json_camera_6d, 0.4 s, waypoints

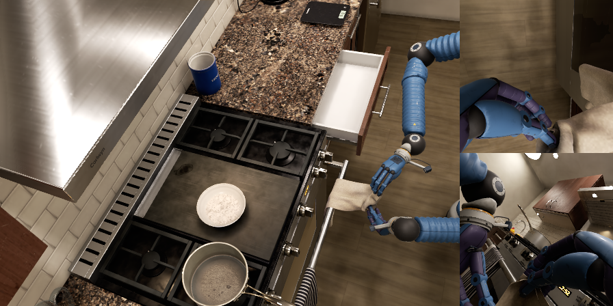R 571 149 1643, -45 85 27, -60 -6 -80, 0, tips 14 36 143, 22 50 143, 5 51 144, -11 42 138. L 557 226 1693, -25 -55 80, -23 -77 -60, 8, tips 15 -30 144, 23 -53 142, 6 -54 142, -10 -53 138. Camera 2310, -17 -59 -79
{"right": {"position": [0.571, 0.149, 1.643], "rotation": [0.663, 0.521, -0.537, -0.601, -0.058, -0.797], "gripper": 0.000, "thumb": [0.014, 0.036, 0.143], "index": [0.022, 0.050, 0.143], "middle": [0.005, 0.051, 0.144], "ring": [-0.011, 0.042, 0.138]}, "left": {"position": [0.557, 0.226, 1.693], "rotation": [-0.940, 0.333, -0.069, -0.228, -0.769, -0.598], "gripper": 0.008, "thumb": [0.015, -0.030, 0.144], "index": [0.023, -0.053, 0.142], "middle": [0.006, -0.054, 0.142], "ring": [-0.010, -0.053, 0.138]}}

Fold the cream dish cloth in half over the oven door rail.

{"right": {"position": [0.571, 0.149, 1.643], "rotation": [0.663, 0.521, -0.537, -0.601, -0.057, -0.797], "gripper": 0.000, "thumb": [0.017, 0.065, 0.138], "index": [0.019, 0.034, 0.135], "middle": [0.005, 0.040, 0.138], "ring": [-0.011, 0.042, 0.138]}, "left": {"position": [0.556, 0.224, 1.693], "rotation": [-0.940, 0.333, -0.070, -0.228, -0.769, -0.598], "gripper": 0.000, "thumb": [0.017, -0.062, 0.140], "index": [0.020, -0.037, 0.136], "middle": [0.006, -0.044, 0.139], "ring": [-0.010, -0.046, 0.138]}}
